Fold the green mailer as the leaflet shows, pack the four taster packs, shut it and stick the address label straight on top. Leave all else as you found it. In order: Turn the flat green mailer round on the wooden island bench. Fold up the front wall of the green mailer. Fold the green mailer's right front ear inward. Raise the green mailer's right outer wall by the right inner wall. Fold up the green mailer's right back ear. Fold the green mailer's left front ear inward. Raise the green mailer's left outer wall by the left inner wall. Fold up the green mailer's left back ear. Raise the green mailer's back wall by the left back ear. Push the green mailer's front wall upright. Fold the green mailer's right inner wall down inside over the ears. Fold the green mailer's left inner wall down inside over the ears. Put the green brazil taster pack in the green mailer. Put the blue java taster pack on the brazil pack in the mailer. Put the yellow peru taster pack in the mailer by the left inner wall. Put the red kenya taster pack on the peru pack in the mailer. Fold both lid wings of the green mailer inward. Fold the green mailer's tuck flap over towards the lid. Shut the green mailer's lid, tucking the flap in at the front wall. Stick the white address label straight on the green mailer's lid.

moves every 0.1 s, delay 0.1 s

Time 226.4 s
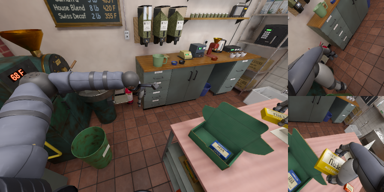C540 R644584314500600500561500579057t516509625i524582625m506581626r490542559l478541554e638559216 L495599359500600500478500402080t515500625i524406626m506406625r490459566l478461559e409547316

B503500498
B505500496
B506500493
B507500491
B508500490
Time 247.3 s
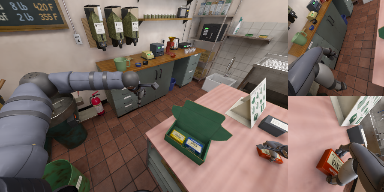C540 R698668309530594484546500589057t515508625i524580626m506580625r490541560l479540554e631579243 L495599359500600500478500402080t515500625i524406626m506406625r490459566l478461559e409547318

R498459500
R495454500
R492450501
R490447502
R490447502
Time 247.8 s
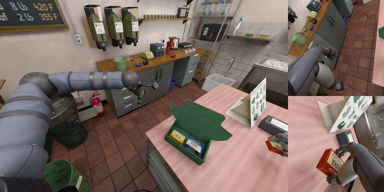C540 R696644310531594485546499589057t515508625i524580626m506580625r490541560l479540554e637566233 L495599359500600500478500402080t515500625i524406626m506406625r490459566l478461559e409547318

R490447502
R490447502500501500500
R490447502
R489447502
R490447502
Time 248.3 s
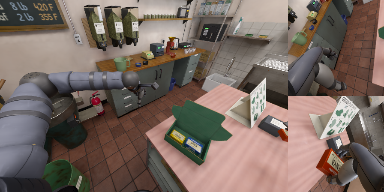C540 R690616311531594485547499588057t515508625i524580626m506580625r490541560l479540554e638558223 L495599359500600500478500402080t515500625i524406626m506406625r490459566l478461559e409547318

R490447503499501501500
R490447502
R489447503e499488504
R487448503e499487506
R482450504500501500500
